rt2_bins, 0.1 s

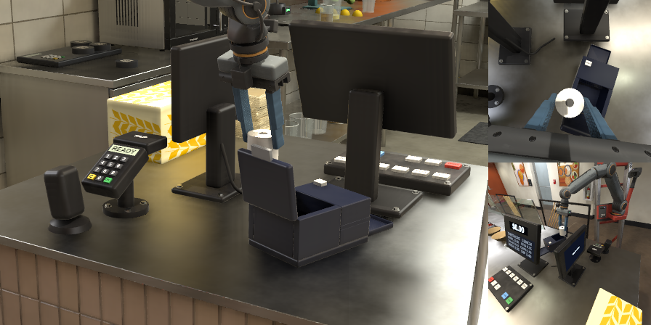R 263 -706 212, 16 -20 -97, -80 -60 -1, 59. Camera -1163 -272 625, 92 -26 -30, -26 -96 1

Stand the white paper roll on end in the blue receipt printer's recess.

0 116 117 120 128 127 127 151
